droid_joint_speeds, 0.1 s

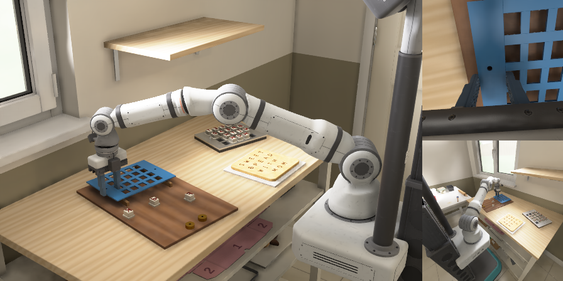R joints -29 61 44 0 74 40, 704 360 45, 1 0 -100, -19 -98 0, 41. Torso joints 405. Base. Camera -370 1370 834, 52 -76 -40, -82 -57 0

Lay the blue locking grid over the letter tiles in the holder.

[0.11, -0.21, 0.30, 0.00, -0.09, -0.11, 0.99, 0.000, 0.000, 0.000, 0.00]
